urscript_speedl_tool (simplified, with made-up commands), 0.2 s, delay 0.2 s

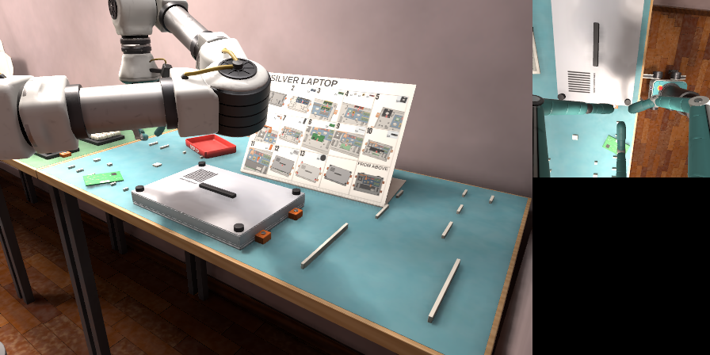R -267 272 837, 1 100 0, -88 0 -47, 27, tips 0 -20 168, 17 10 167, -17 10 167. Base. Camera 418, 0 39 92, 100 1 0

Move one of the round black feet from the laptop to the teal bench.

speedl(in_tool([0.019, -0.010, 0.003, -0.01, -0.01, 0.00]), a=5)
rq_move(216)
set_thumb([0.000, 0.000, 0.000])
set_index([0.000, 0.000, 0.000])
set_middle([0.000, 0.000, 0.000])
set_base([0.002, -0.005, 0.00])
